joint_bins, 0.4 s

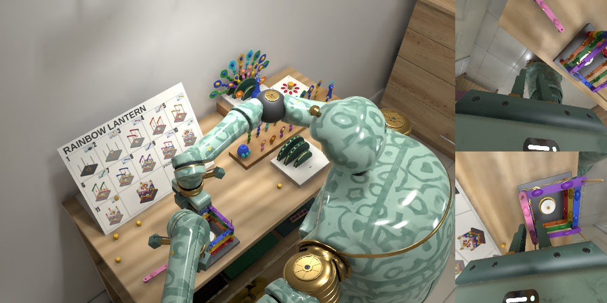R joints 107 -10 -94 70 -118 104 -26, 486 122 111, 0 1 -100, -96 29 0, 22. L joints 84 70 -63 137 136 -126 -63, 378 280 131, 0 0 -100, 11 -99 0, 22. Torso joints 219. Base. Camera 55 659 1166, 33 -56 -76, -86 -51 0

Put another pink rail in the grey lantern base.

146 144 140 143 132 148 118 51 130 117 119 107 117 131 161 102 129 128 128 128
